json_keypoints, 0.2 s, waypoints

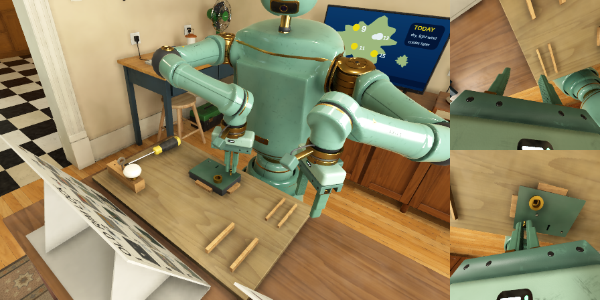R 423 62 67, -1 0 -100, 42 -91 0, 8. L 469 311 128, 0 -1 -100, -61 -79 0, 59. Base. Camera 938 426 551, -66 -50 -56, -62 78 4
{"right": {"points": [423.4, 62.4, 186.9, 416.8, 74.7, 66.9, 428.6, 49.2, 66.9]}, "left": {"points": [468.4, 311.7, 247.9, 444.7, 279.2, 128.1, 493.2, 341.9, 127.7]}, "base": [0.0, 0.0, 0.000]}

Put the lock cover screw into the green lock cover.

{"right": {"points": [423.6, 62.9, 183.3, 418.7, 71.6, 63.3, 427.1, 53.4, 63.3]}, "left": {"points": [468.4, 311.5, 247.9, 444.7, 279.1, 128.1, 493.2, 341.8, 127.8]}, "base": [-0.2, 0.0, 0.000]}
